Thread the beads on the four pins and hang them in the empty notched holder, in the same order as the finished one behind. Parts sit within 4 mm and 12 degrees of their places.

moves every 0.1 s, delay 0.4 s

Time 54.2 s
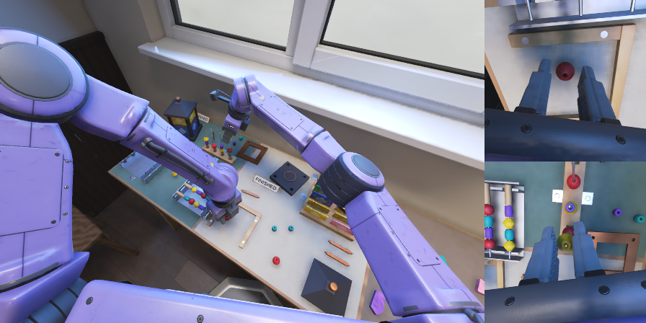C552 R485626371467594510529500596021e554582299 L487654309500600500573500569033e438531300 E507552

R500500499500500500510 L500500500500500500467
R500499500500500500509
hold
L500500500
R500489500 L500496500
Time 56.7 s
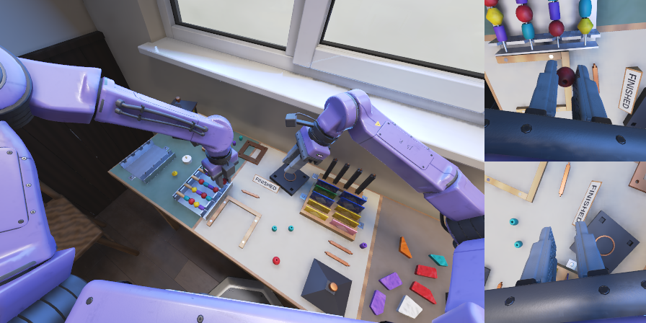C552 R538615328458591497493501600025e619588271 L484632332500600500573500569021e424530297 E507552

R550507458499490502500 L497487524
R549516459499489502500 L497486524
R546526461499490502500 L497486525
R543535464499490502500 L498486527
R539542467499490502500 L497487530
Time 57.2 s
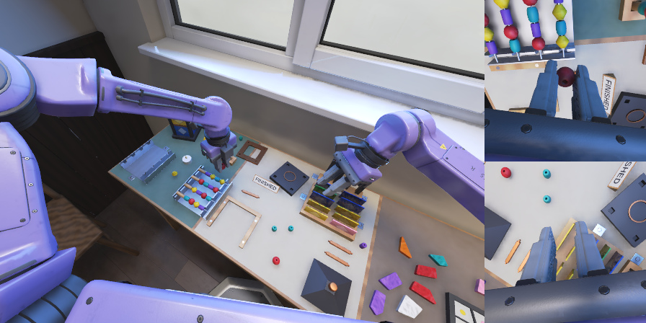C552 R558615312457590490480501598025e630584251 L483627342500600500573500569021e423532298 E507552

R537545470499490502500 L496487538
R535547471499490502500 L494488548
R531545475499491502500 L494491553
R523543481499493501500 L495495550
R514532489500495500500 L496498537
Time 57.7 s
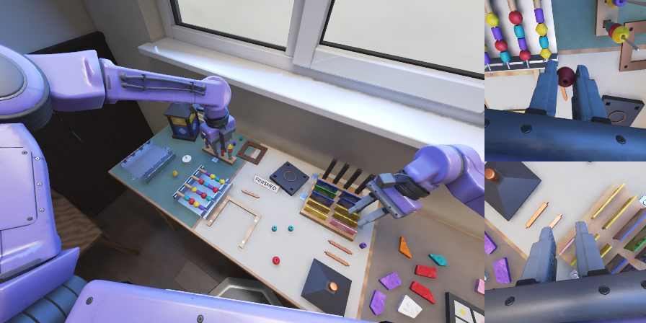C552 R580628294456588482463500593025e635574225 L481620355500600500573500569021e426534301 E507552

R506518495 L498500521
hold
R499501499500500500500
hold
hold
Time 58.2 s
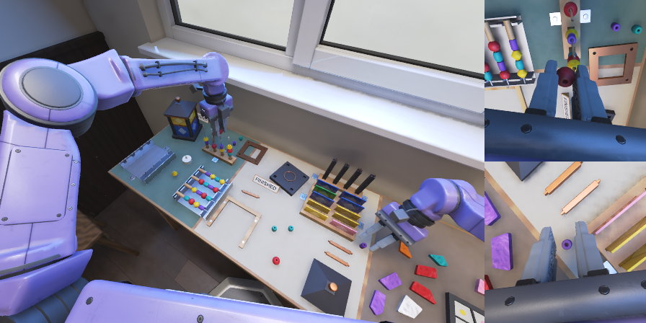C552 R590645285455586476454500589025e634573221 L479617373500600499573501569021e433542306 E507552

R500503501 L499504501e497505502
R500507501 L498508502
R500510500 L497512502
R500510500 L498515501
R500510500 L500523500
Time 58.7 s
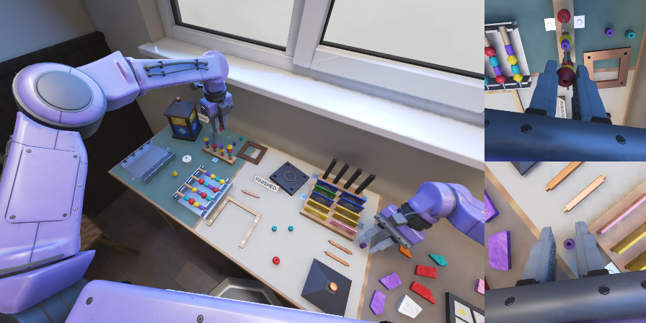C552 R591647285456586476453500588025e635573221 L479617375500600500573500569021e434543307 E507552

R500510500 L500532500
R500512500 L500539500
R500512500 L500540500
L500528500
hold
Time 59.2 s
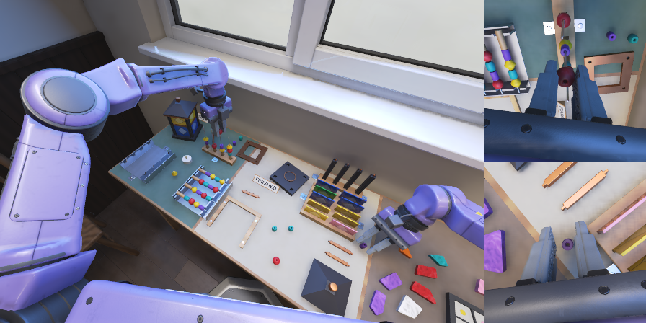C552 R591651285456586476453500588025e635575222 L478624376500600500573500569021e434547309 E507552

R500500500
R500500500500500500475 L500499499500500500510
R500500500 L500500500500500500509
hold
hold
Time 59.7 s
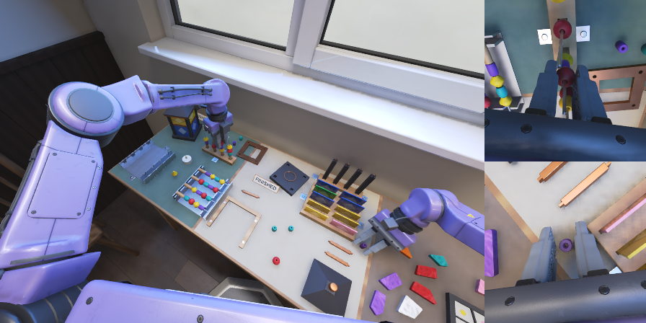C552 R591655285456586476453500588025e635576223 L478637376500600500573500569021e434552311 E507552

R500499500 L500496500
R500492500 L500479500
R499483500 L500459498
R498473502500501500500 L505446491500499499500
R494466504500502500500 L512448479498498498500
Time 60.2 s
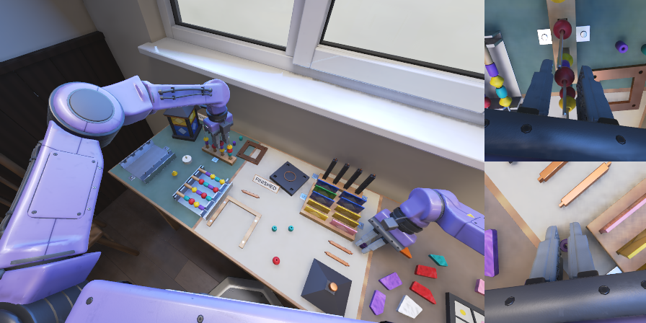C552 R591655285456586476453500588013e635576223 L479637376500600500573500569030e435552311 E507552

R485458512500504500500 L522465464497496496500e491474487
R476452520500505500500 L530484451495495495497e490478487
R468448528500506500500 L535501444495495495500e492482489
R464448531500507500500 L536510441495495495500
R461452533500507501500e499514536 L536517442495495494500
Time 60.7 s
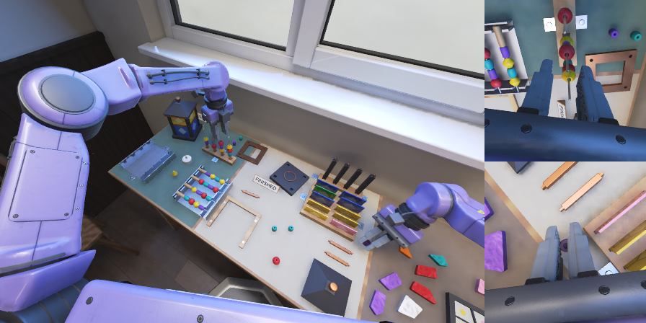C552 R590647286456587477454500589013e635574221 L480621373501600500572499569030e433543307 E507552

R459457534500507501500e496519543 L536522442495495494500
R455467538500507501500 L536524443494495494500
R451477541500508500500 L535525443494495494500
R448489544500508500500 L535526444495495494500
R446495545500508500500 L535526444495494494500
